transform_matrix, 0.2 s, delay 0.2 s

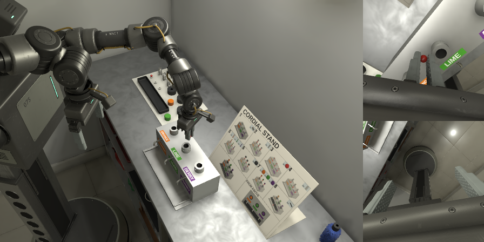R 381 -140 510, 0 0 -100, 0 -100 0, 110. L 596 187 174, 0 0 -100, -38 -92 0, 12. Base. Camera 752 -681 1171, -15 68 -72, 98 21 0
right matrix: 1.000 0.000 0.000 0.381 0.000 -1.000 0.000 -0.140 0.000 0.000 -1.000 0.510; gripper: 0.110
left matrix: 0.925 -0.381 -0.002 0.596 -0.381 -0.925 0.003 0.187 -0.003 -0.002 -1.000 0.174; gripper: 0.012
base: 0.000 0.000 0.000

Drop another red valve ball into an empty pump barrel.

left matrix: 0.907 -0.421 0.001 0.602 -0.421 -0.907 -0.003 0.149 0.002 0.002 -1.000 0.177; gripper: 0.000
